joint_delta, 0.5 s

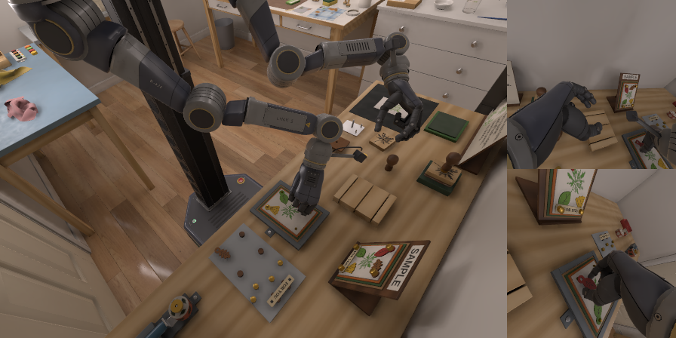R joints -38 51 -2 21 -33 -91 102, 517 -1 841, -17 -10 -98, 47 -88 1, 10, tips 15 28 125, 15 63 126, 7 43 68, -10 41 61, -21 40 55. L joints -6 50 71 63 14 -95 -32, 596 243 1000, 1 -80 -60, -100 -1 0, 40, tips 15 -20 124, 24 -74 126, 7 -75 126, -10 -40 66, -22 -39 60. Torso joints 701. Base. Camera 723 -316 1484, -50 39 -77, 71 70 -11

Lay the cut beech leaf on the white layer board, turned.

R500514505474505503514490t501506498i501495498m500501499r500500500l500500499 L500500500500500500500501t500500500i500500500m500500500r500500500l500500500 B500500500
